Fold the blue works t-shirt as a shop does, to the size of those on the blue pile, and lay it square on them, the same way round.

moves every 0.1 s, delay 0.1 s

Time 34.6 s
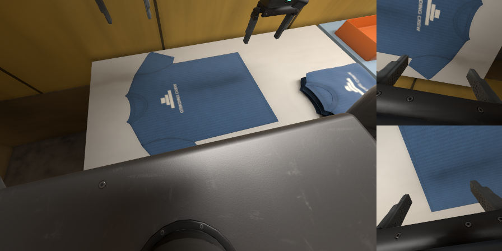C567 R564573364500600500402500479110e604492317 L453557364500600500402500479110e436489301 E487567

hold
E490495
E464484
E431469
E402457
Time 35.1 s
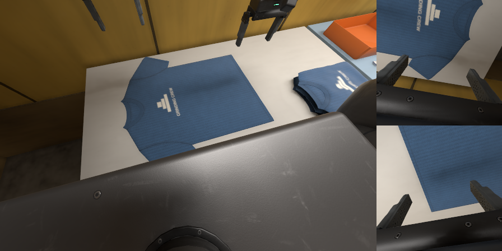C563 R548573370500600500406500467110e593493328 L437557357500600500406500467110e428490292 E480563

E387450
E393452
E417463
hold
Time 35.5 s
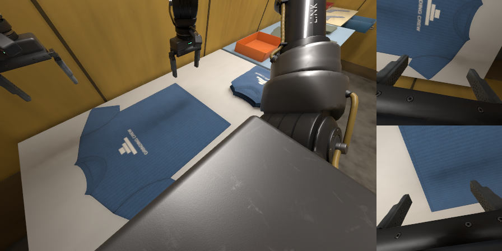C552 R483577375500600500429500429110e541497357 L389561315500600500429500429110e409494253 E454552

hold
hold
hold
hold
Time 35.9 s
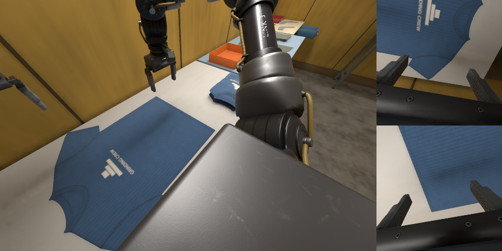C550 R471578373500600500435500424110e531498360 L382562306500600500435500424110e407495245 E450550

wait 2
E505501
E526507
E558517
E589526
E608531
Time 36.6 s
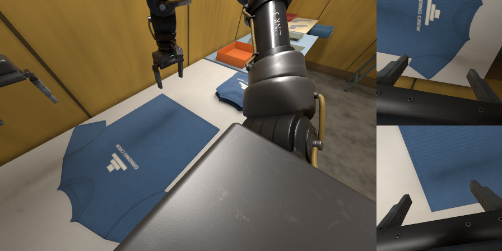C552 R491577376500600500425500434110e549497354 L394561321500600500425500434110e410494258 E458552

E606530
E584524
E551515
hold
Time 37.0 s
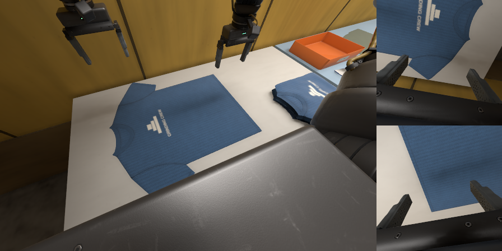C559 R552575367500600500405500470110e596495324 L441559358500600500405500470110e430492293 E482559

hold
hold
hold
hold
hold
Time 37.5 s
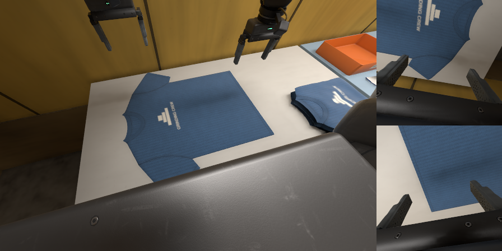C560 R559575364500600500403500475110e600494319 L447559361500600500403500475110e433491297 E485560

R502502498500498500500 L499503494500502500500
R505504495500496500497 L498506489500504500497
R508506492500493500500 L497509482500507500500
R510508490500491500500 L497511477500509500493
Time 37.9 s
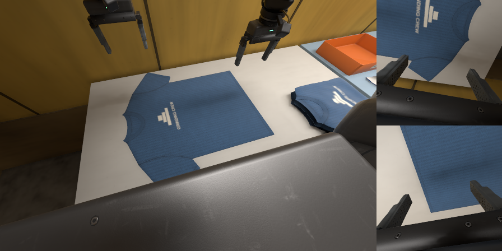C560 R561576363500600500405500470110e603495318 L447561356500600500402500480108e426490295 E485560

R514512488500489500500 L497515471500512500500
R516514486500486500500 L497518467500514500496
R517516484500484500500 L496522464500515500500
R518517484500483500488 L496524462500517499496
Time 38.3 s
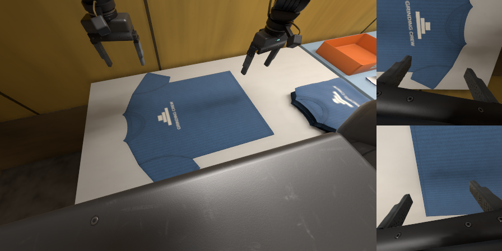C560 R567582357500600500412500452107e611499315 L445569343499600501400499499099e410489291 E485560

R517519484500483500500 L496525462499517499500e469503490
R517520484500483500496 L496525463499518500496
R516520485500483500500e516510492 L496525465499518500500
R517520486500482500496 L497526466499518500496
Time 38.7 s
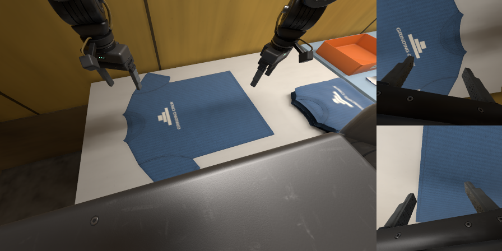C560 R574590351499600500427500432091e619504312 L443579328500600500403500525091e398491288 E485560

R515520487500482499500 L496527469500517500500
R514520487500482499496 L496527470500517500496
R513521488500483500500e515520495 L496527472499517500500
R513522489500483500496e515521495 L497528473499518500496
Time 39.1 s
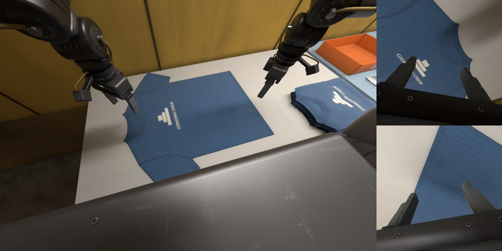C560 R580598345500600500447500415083e626511309 L442590316500600501412499548083e392496288 E485560

R512522489500482500500e515523496 L498529475499518500500
R511521490500483500496e514523496 L498527477500517500496
R510523491500483500500e512522496 L498528478500517499500
R510523492500483500496e508519497 L498529479500518499496
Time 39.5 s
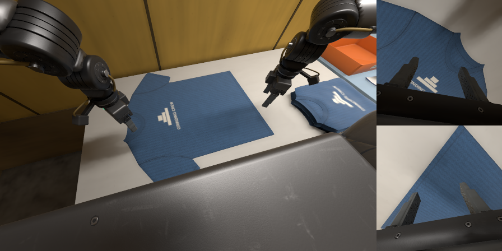C560 R584607341500600500466500406075e630518307 L441601307500600500425500566075e390500290 E485560

R509523492500482500500e508519497 L497530481500518500500
R508523492500482500496e510521496 L498530483500518500496
R508525493500482500500e507521498 L499530485500517500500
R507524494500483500497e506520498 L499529487500517500497
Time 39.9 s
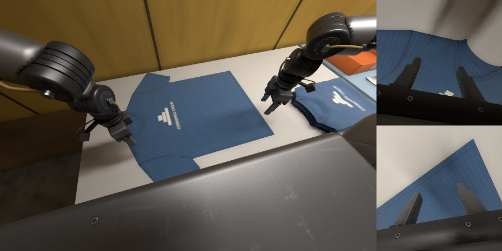C560 R588616338500600500492500400067e634526306 L440613300500600500445500583067e389509295 E485560

R505522495500484500500e504518499 L499528488500516500500
R504521496500485500500e504518499 L499527490500515500500
R503518497500488500500 L500522493500513500500
R503515498501490500496 L500519495500511500497
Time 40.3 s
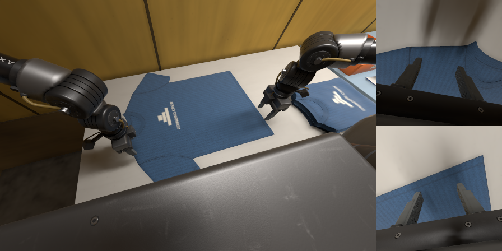C560 R590627336500600499516499401064e636535305 L440626295500600500467500594064e390522301 E485560

R501511499501492500500 L500514496500508500500
R501508498500494500500 L499510497500505500500
R500504499 L499505499
L500502500500501500500
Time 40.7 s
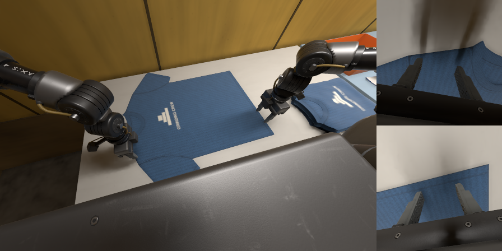C560 R590630336500600500525500403060e637537306 L440630294500600500475500597061e390526302 E485560

hold
hold
hold
R500501500 L500501500
R500503500 L500503500
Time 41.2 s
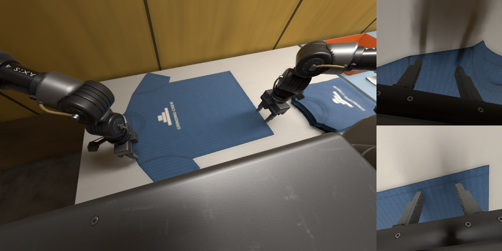C560 R590630336500600500525500403060e637537306 L440630294500600500475500597061e390527302 E485560

R500506499e501507500 L501506500
R499507499e500509501 L501507500
R499508500e499508502 L501508500
R499508500e499506502 L501508500
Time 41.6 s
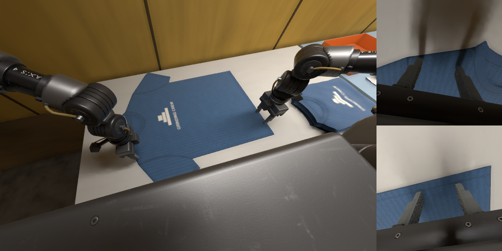C560 R590633336500600500525500403060e636540306 L440633294500600500475500597061e390529303 E485560

R499507500 L502508500
R500507500 L502508500
R500506499 L501506500
R499505499 L500504500500500500497
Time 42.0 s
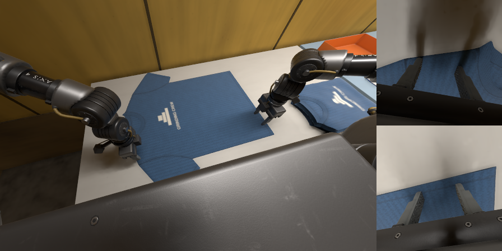C560 R590636336500600500525500403060e636541307 L441636294500600500475500597061e391532304 E485560

L501503500500500500490
R500503500 L501503500500500500505
L500503500500500500509
hold
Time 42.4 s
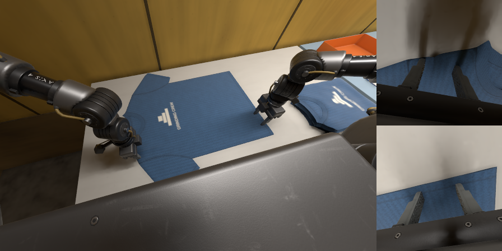C560 R590636336500600500525500403060e636541307 L441636294500600501475499597062e392533305 E485560

hold
hold
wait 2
R500503500500500500490 L500503500499500500490
R500503500500500500490
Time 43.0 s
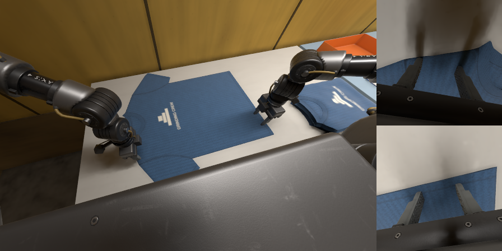C560 R590636336500600500525500403060e636541307 L441636294500600501475500597054e392533305 E485560

R500503500500500500490
hold
R501503500500500500492 L500503500500500500490
L500503500500500500490
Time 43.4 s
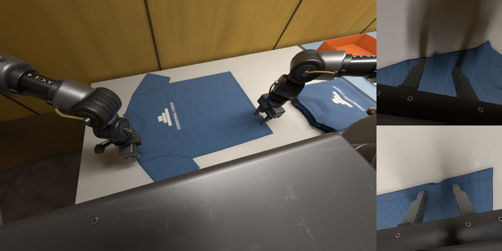C560 R590636336500600500525500403042e636541307 L441636294500600500475500597045e392533305 E485560

hold
hold
R500503500499500500490 L499503500499500500490
R500503500500500500490 L499503500499500500490
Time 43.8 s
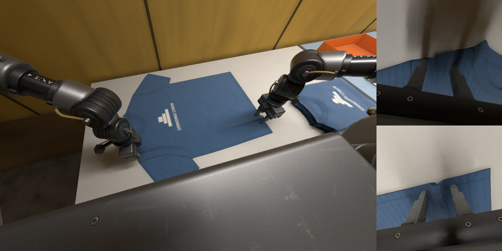C560 R590636336500600500525500403034e636541307 L441636294500600501475499597042e392533305 E485560

R501503500500500500503 L500503500
hold
R501503500499500500490 L500503500500499501490
R500503499500500500490 L500503500500499500490
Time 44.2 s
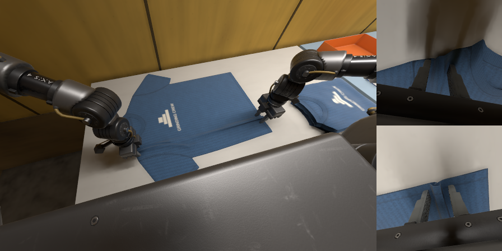C560 R590636336500600500525500403034e636541307 L441636294500600501475499597032e392533305 E485560

L500503500499500500490
hold
L499503500499500500503
L499503500500500500500
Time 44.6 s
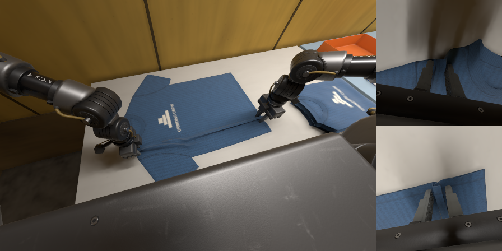C560 R590636336500600501525501403024e636541307 L441636294500600500475500597023e392533305 E485560

R501503500499500500490 L500503499500500500490e503499501
L500503500500500500490e503499501
hold
hold
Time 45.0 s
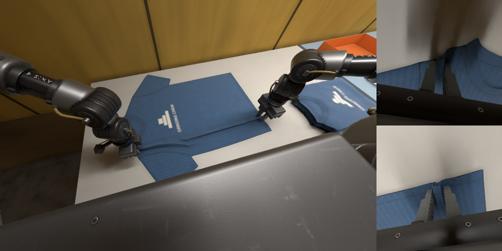C560 R590636336500600500525500403015e636541307 L441636294500600501475499597015e392531305 E485560

R500503500
hold
R500503500500500499492 L500503500499500500492
R500503500500500500492 L500503500499500500492
L499503500499500500492
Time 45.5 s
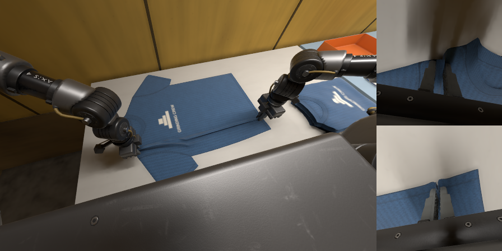C560 R590636336500600500525500403006e636541307 L441636294500600500475500597010e392531305 E485560

L499503499500500501495
hold
hold
L500503500499500500500
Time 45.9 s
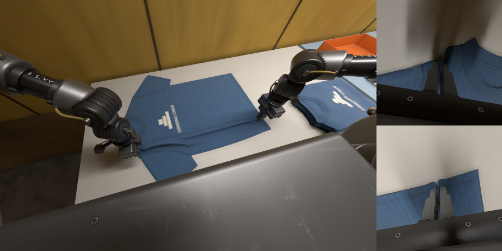C560 R590636336500600500525500403006e636541307 L441636294500600501475499597006e393531305 E485560

hold
hold
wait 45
R500499501 L499499501
R500495503 L498496503500500500500
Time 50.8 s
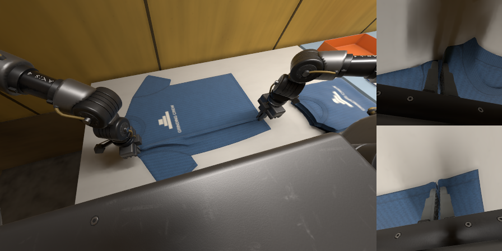C560 R590636336500600500525500403005e636541307 L441636294500600500475500597006e392531305 E485560

R499491506501500500500 L498491505501500500500
R498486507502500500500 L498486507502500500500
R497482508503500500500 L497482508502500501500
R497479511503500501500 L496479510502500501500
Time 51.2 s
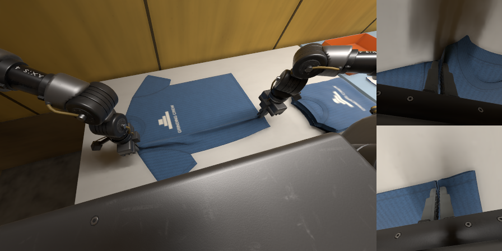C560 R589630338499600502525502403005e636540306 L440631297500600502475498597006e391526303 E485560

R497476514503500501500 L495476513503500501500
R496474515503500501500 L495474515503500501500
R496473516503500500500 L495473516503500501500
R495473517503500500500 L494474517503499501500
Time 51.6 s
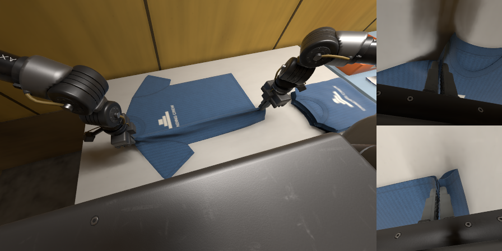C560 R588620344498600507524507403005e636536306 L438620303498600506475493597006e389516298 E485560

R495474518503500501500e494485504 L494474518504500501500
R495475519503500501500 L494475518504500501500
R495475520503500501500 L494475519503500501500e497480488
R495476519503500500500 L494476519503500501500e498480488
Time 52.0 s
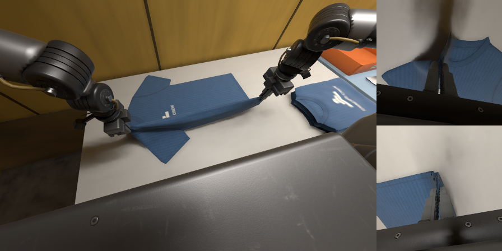C560 R586611351497599510524511404005e634532307 L436611309497599511475489596006e388510295 E485560

R494475521503499500500e493483505 L494476521503500501500
R494476521503500501500e491481505 L493476521503500501500
R494477522504500501500e491482504 L493476522504500501500
R494478522504500501500e490487506 L493478522504500501500
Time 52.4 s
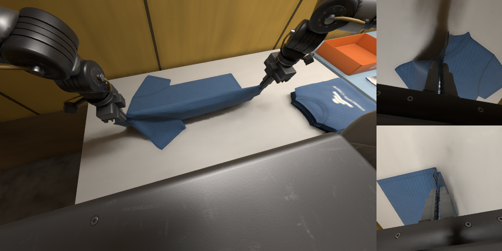C560 R583600361496599516524516404005e630524310 L434600319496599516476484596006e386501289 E485560

R494478523504500501500 L493478523503500501500
R493478524503500500500 L493478524503500501500
R493479525503500500500e486481507 L492479524504500501500
R493479525503500501500e485480506 L492480524504500501500
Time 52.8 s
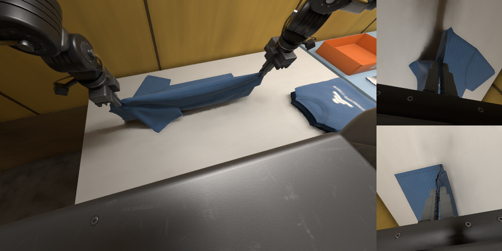C560 R581591371495598520525520405005e625518313 L431591329495598520476479595006e386497286 E485560

R493479525504500501500e486484506 L492480525504500501500
R492480526504500501500 L492480526503500501500
R492482526504500501500 L492481527503500501500
R492482527503500501500 L492482527503500501500
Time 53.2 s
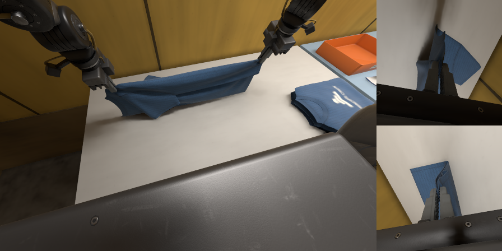C560 R578583381494597524524525406005e620513316 L428583338494597524476476594006e387495285 E485560

R493483526503500500500 L492483525504500501500
R493484523503500500500 L492485523
R494487519503500500500 L493488520503499501500e508495501
R496490516 L495490516
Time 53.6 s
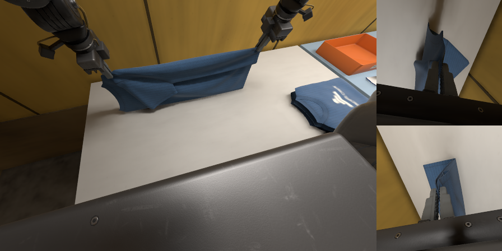C560 R575576392493596528524529407005e612509320 L425576350493596528476471593006e390493285 E485560

R497493513502500500500 L497492512502500501500
R498495509 L497494509
R498497505 L498497505
L499499502501500500500
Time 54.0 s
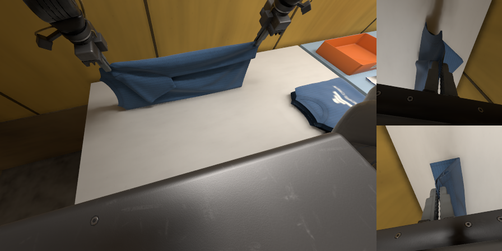C560 R574574396493595530524530408005e609508322 L423574354493595529476470592006e392493286 E485560

L500500500
hold
hold
hold
hold
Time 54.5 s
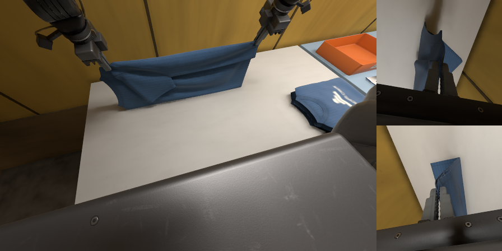C560 R574574396493595530524531408005e609508322 L424574354493595530476469592006e392493286 E485560

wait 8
R501500497 L501500496
R502502493 L502501493
R504503488 L503503489
R505504485499500500500 L504504485499500500500
R506505482e513501490 L505506482
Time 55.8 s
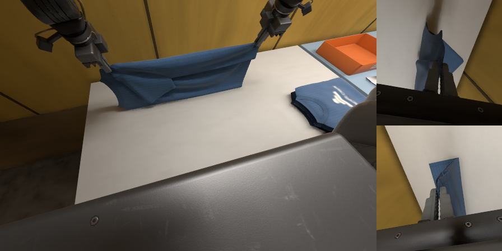C560 R575575392493595530524531408005e613509320 L425575351493595530476469592006e390493285 E485560

R505507480499500500500 L505507480499500500500
R506510479 L505510478499500500500
R506513478499500500500 L506512477498500500500
R507515478498500500500 L507515478
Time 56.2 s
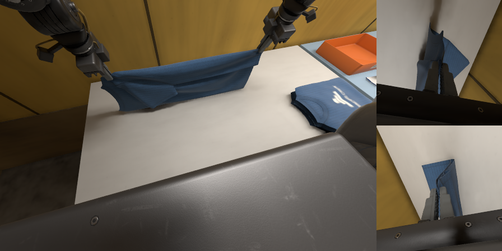C560 R577578384493596529524530408005e620511316 L427578342493596529476470593006e388493284 E485560

R507516479 L506517480
R506518480 L506519480499500499500e497504502
R505519481499500499500 L506520480498500499500
R505521481 L505520481
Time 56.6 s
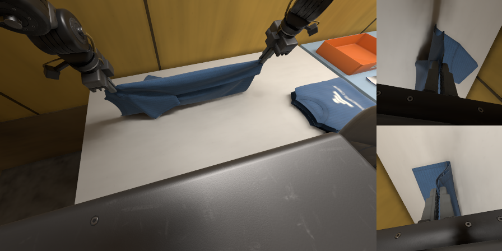C560 R579585376493596527524528407005e625516312 L429586334493596527476472593006e387495285 E485560

R506522481498500500500 L505521481
R506522482498500500500 L505522482499500500500
R506522482 L506522481498500500500
R506522482 L505522482
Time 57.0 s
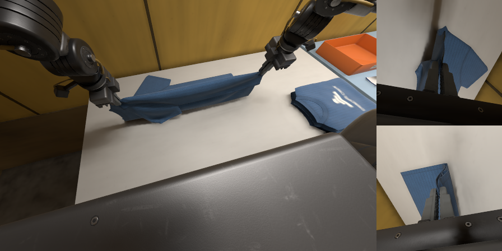C560 R581594369493597525524526406005e629521310 L431594327493596526476473593006e386498287 E485560

R505521481499500500500e509510492 L505522482
R505521481498500499500 L505522481499500499500
R505520481 L505521481498500499500
R506521481498500499500 L505520481e506510510
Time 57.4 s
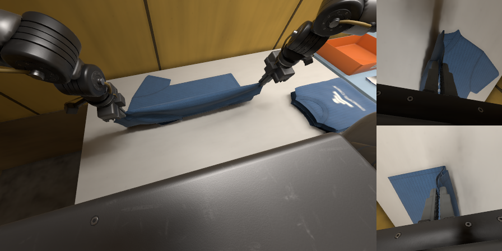C560 R584603361494597524524524406005e634526306 L434604318494597524476475594006e387505292 E485560

R506521481498500500500 L506520481498500500500e509509511
R506520481497500500500 L506520480497500499500e507512510
R506520481497500499500 L506520481497500499500
R505520481497500499500 L505520481497500499500
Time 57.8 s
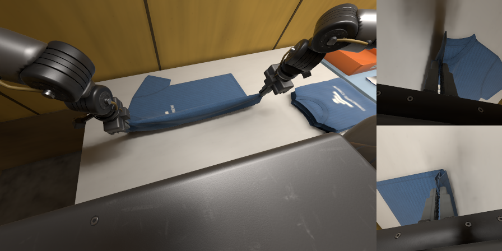C560 R586611354494598521524522405005e636530304 L436611312495598521476478594006e390508295 E485560

R505520481497500499500 L505521481497500499500
R505520480497500499500 L506520480497500499500
R505520481498500499500 L506519481497500500500
R506520480497500500500 L505520480497500500500
